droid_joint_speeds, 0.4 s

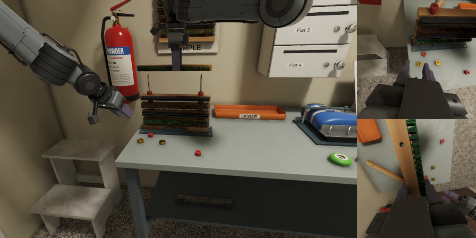R joints -7 16 -56 118 17 -101 131, 224 -28 289, -1 0 -100, -100 0 1, 44. L joints -28 37 -75 94 55 -12 27, 86 156 143, 65 -17 -74, -26 -97 0, 36. Torso joints 691. Base. Camera -514 -140 402, 90 14 -41, 14 -99 -3

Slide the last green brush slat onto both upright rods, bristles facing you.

[-0.02, -0.01, 0.02, -0.02, 0.01, 0.04, -0.02, 0.70, 0.00, 0.00, 0.00, 0.00, 0.00, 0.00, 0.00, 0.62, 0.000, 0.000, 0.000, 0.000]
